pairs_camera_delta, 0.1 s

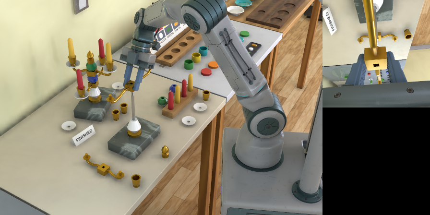R -101 -76 1602, -25 95 20, 84 31 -43, 32. Base. Camera 1153, -1 -80 -60

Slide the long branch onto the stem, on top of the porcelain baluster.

position x=+2 y=+3 z=+2 rotation rx=+0.0 ry=-0.4 rz=-0.3 grip=-9 | base forward=+0 left=+0 turn_left=+0.0
